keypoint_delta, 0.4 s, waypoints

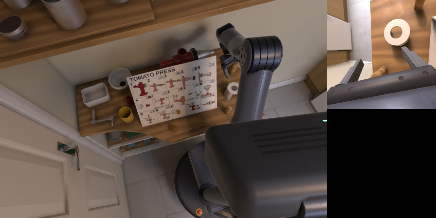R 319 837 577, 41 88 -26, -84 25 -48, 96. Base. Camera 974, -6 91 40, 100 7 0

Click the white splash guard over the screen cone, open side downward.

R496548513477490396458432418 B500500500
